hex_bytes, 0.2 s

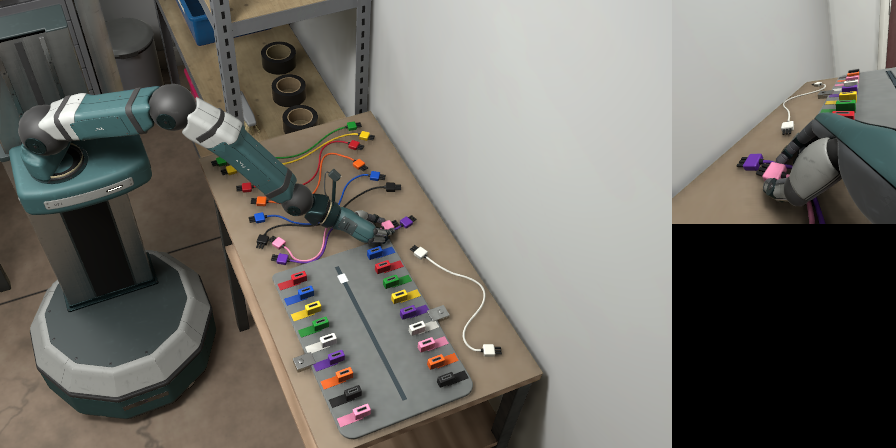R 119 1422 1196, 70 55 45, 54 0 -84, 14, tips 15 24 124, 16 61 126, 6 44 73. Base. Camera 1434, 0 76 65, 100 0 0

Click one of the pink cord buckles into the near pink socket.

800800800800800800FFF8228B27AA83075778C8008027F1800800800
